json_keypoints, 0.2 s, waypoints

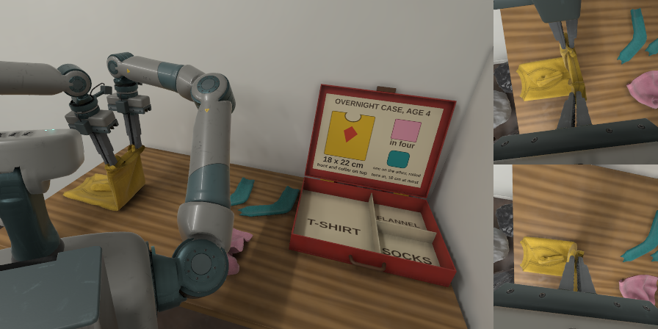R 662 -157 182, -4 -4 -100, -60 -80 5, 7. L 555 -78 182, 11 -20 -97, -60 -80 10, 5. Base. Camera -365 -150 651, 81 -33 -48, -34 -94 6
{"right": {"points": [666.3, -151.6, 301.9, 670.2, -145.6, 181.3, 653.9, -167.5, 182.8]}, "left": {"points": [542.0, -53.0, 298.8, 547.3, -87.4, 183.3, 562.1, -67.7, 180.7]}, "base": [0.0, 0.0, 0.000]}

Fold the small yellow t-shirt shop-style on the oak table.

{"right": {"points": [686.6, -122.9, 302.2, 690.4, -117.8, 181.7, 674.8, -138.8, 183.1]}, "left": {"points": [562.9, -22.7, 299.0, 567.1, -58.8, 183.9, 582.5, -37.9, 180.9]}, "base": [0.0, 0.1, 0.000]}
